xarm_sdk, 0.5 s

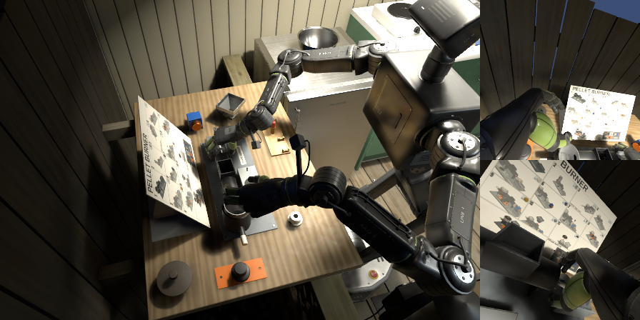R 623 -111 66, 25 -3 -97, 96 -10 25, 48, tips 15 15 124, 24 78 125, 6 79 125, -10 40 66, -21 39 59. L 591 227 339, 28 -71 -64, -93 -37 0, 46, tips 15 -16 124, 23 -77 126, 6 -78 125, -10 -40 66, -22 -39 60. Base. Camera 651 668 970, -8 -63 -77, -99 14 0
right.set_servo_cartesian([622.9, -110.9, 66.0, 165.7, 0.2, 84.3])
right.set_gripper_position(428)
right.move_thumb(14.9, 15.1, 124.4)
right.move_index(23.6, 78.3, 125.1)
right.move_middle(5.9, 78.7, 125.1)
right.move_ring(-9.8, 40.1, 65.7)
right.move_little(-21.1, 38.9, 59.4)
left.set_servo_cartesian([590.5, 227.0, 339.1, 179.7, -49.9, -68.2])
left.set_gripper_position(407)
left.move_thumb(15.1, -16.4, 124.4)
left.move_index(23.4, -77.4, 125.8)
left.move_middle(6.3, -77.5, 125.1)
left.move_ring(-10.0, -40.2, 66.0)
left.move_little(-21.5, -38.9, 59.5)
base.move(0.0, 0.0, 0.0)

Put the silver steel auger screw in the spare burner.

right.set_servo_cartesian([621.5, -112.6, 68.5, 177.6, 0.2, 93.5])
right.set_gripper_position(430)
right.move_thumb(14.6, 15.4, 124.6)
right.move_index(23.8, 78.0, 124.7)
right.move_middle(6.3, 79.2, 125.6)
right.move_ring(-9.8, 40.1, 65.9)
right.move_little(-20.8, 38.9, 59.4)
left.set_servo_cartesian([590.7, 227.0, 339.0, 179.7, -49.9, -68.2])
left.set_gripper_position(411)
left.move_thumb(14.9, -16.5, 124.4)
left.move_middle(6.4, -78.2, 125.2)
left.move_ring(-10.1, -40.3, 65.3)
left.move_little(-21.6, -39.2, 59.0)
base.move(-0.1, 0.0, 0.0)
